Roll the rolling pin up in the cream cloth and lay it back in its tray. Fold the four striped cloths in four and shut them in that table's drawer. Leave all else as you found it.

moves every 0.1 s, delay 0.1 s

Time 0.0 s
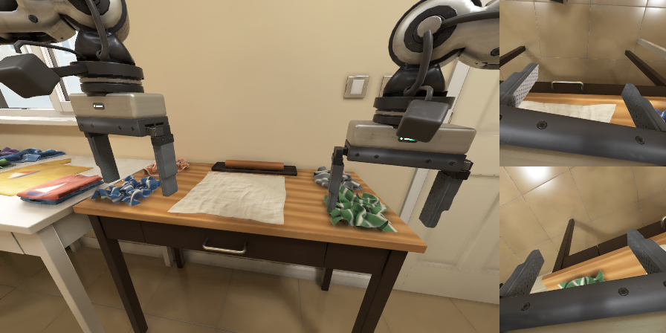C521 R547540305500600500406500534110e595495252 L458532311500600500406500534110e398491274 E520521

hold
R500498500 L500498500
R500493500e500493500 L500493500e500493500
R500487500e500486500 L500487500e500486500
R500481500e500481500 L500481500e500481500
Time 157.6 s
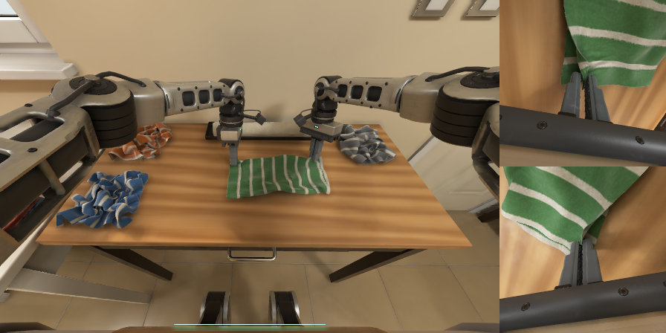C550 R554609351501595470439524575004e578533305 L487609346500595470493470405008e445537308 E500550

R500500500
R500500500500500500510 L500499500500500500510
L500499501
R500500501500500500508 L500499501500500500508
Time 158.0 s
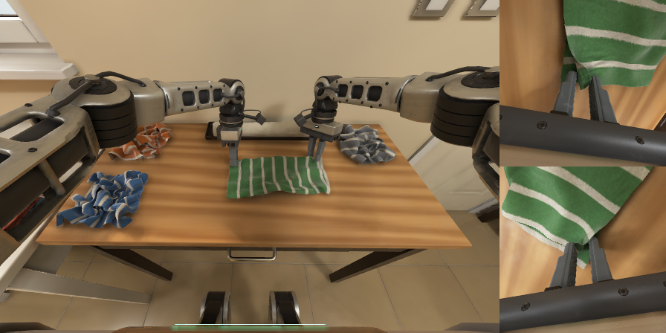C550 R554609351500595470438524575018e579533305 L487609346500595470493470405018e445537308 E500550

R501499501 L500499501
R500498501 L500499502
R500494502 L500495503
R500490503 L500492504
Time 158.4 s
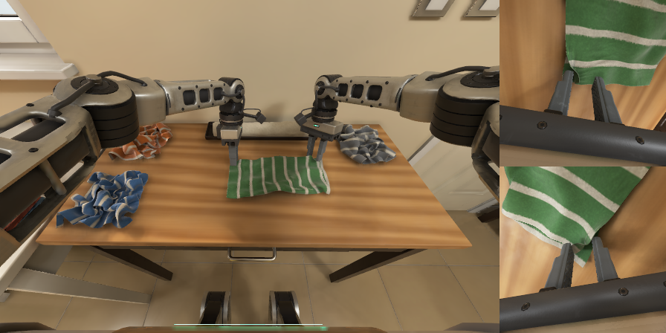C550 R554609352500595470438524575026e578533305 L487609347500595470493470405026e446537308 E500550

R500486505 L500487505
R500483505 L500483505
R500483504 L499482504
R500486503500499500503 L499484503
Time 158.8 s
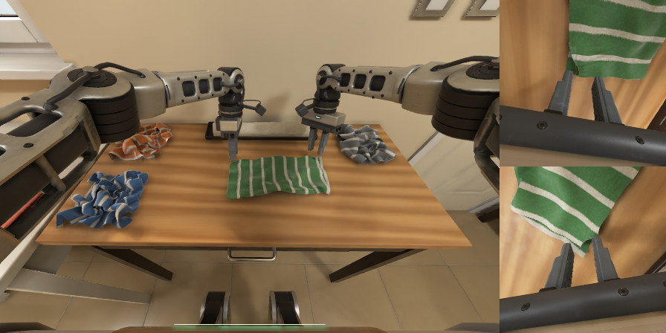C550 R554602354500595470438524575026e578531305 L487602349500595470493470405026e447535308 E500550

R500490500501498500500 L497485502501500500500
R501493497502497501500 L496486499502500500500
R502495493503494501503 L493487497503500500500
R502496491504491501505e517487493 L491488497505500500500
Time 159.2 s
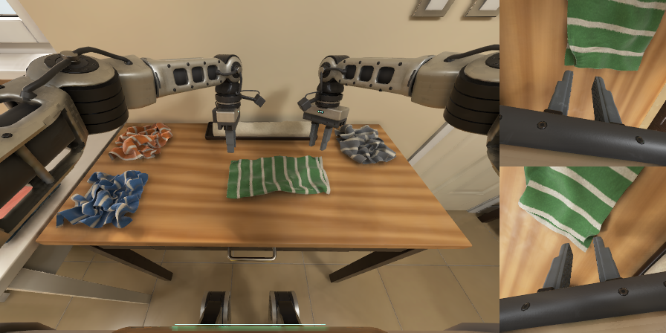C550 R554598353501596472435522573032e580528304 L486596349500596472493472404026e444530308 E500550

R503497489506488502500 L489488496506500500500
R504497487507486502503 L487488495506500500500
R504497486507485502500 L486488495507500500500
R503497485507485503503 L486489495508500500500
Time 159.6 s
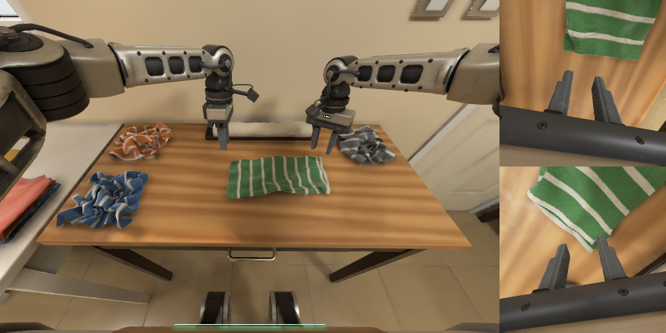C550 R555597348503598481422514561037e589523300 L481591347500598481493481402026e433525307 E500550

R503497485507485503500 L486489495508500500500e475485492
R503498486507486502500 L487490495507500500500e479485492
R502498487506487502500 L488491495506500500500
R502498488505488502505 L489492496505500500500
